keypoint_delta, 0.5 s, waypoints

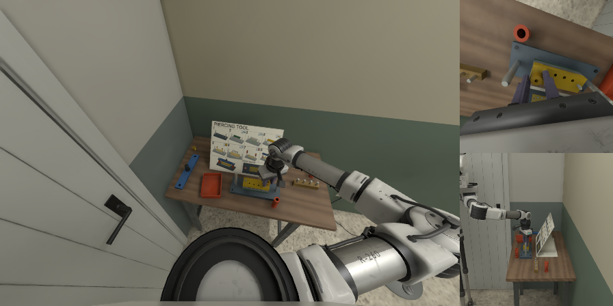R 174 623 368, 0 100 0, -95 0 -31, 27. Base. Head 0 49. Camera 712, 0 75 66, 100 0 0

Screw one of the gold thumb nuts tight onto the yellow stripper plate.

R500500500489499497512499502
